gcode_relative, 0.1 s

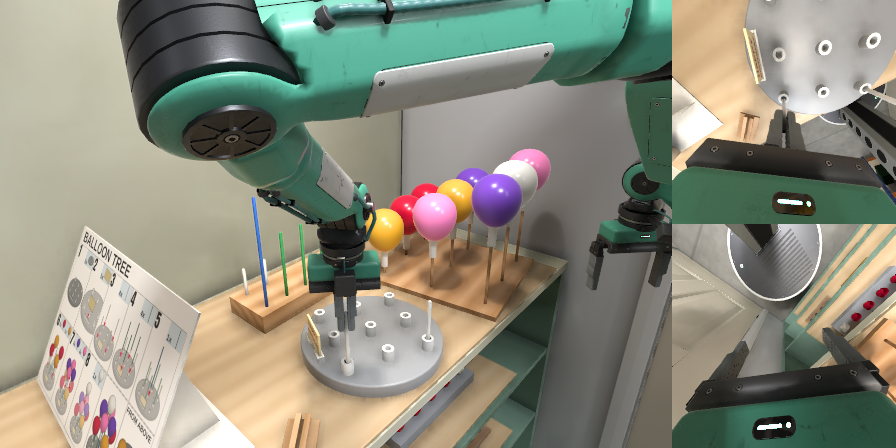R 202 -99 121, 0 0 -100, 50 87 0, 110. L 370 428 141, -1 0 -100, -48 -88 0, 6. Base. Camera -136 722 569, 80 -45 -39, -51 -86 -5

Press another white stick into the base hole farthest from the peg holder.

T2 G91 G1 X0.1 Y-0.1 Z-2.8 A0.0 B0.0 C0.0 S0.0
